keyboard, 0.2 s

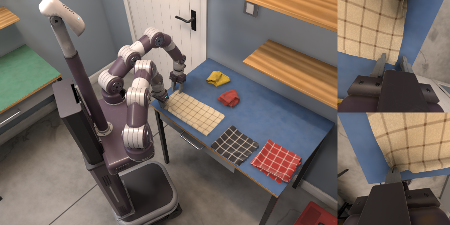R -156 1293 1155, 6 100 2, 74 -3 -67, 2. L -65 1291 1282, -13 97 -21, -81 2 59, 43. Base. Camera 2066, -7 76 65, 100 9 0

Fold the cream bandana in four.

R> x1 L> x4
